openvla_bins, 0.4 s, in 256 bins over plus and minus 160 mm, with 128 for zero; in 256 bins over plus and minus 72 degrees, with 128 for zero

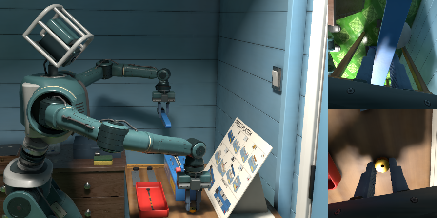R 99 336 1531, -2 98 21, 99 -1 12, 23. L -2 33 2245, -1 98 21, 99 -1 12, 25. Base. Camera 1477, 2 -98 -21

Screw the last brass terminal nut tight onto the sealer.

128 74 121 128 125 127 0 128 128 128 128 128 128 0 128 128 128
